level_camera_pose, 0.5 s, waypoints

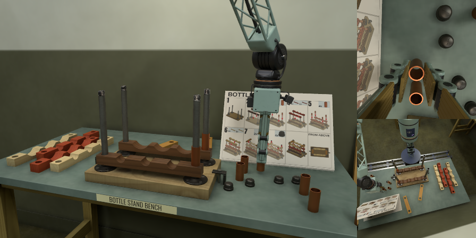R 297 340 915, 0 100 0, -29 0 -96, 27. Base. Camera 412, 0 23 97, 100 0 0
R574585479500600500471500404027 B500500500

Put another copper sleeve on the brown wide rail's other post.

R568558480500600500471500404017
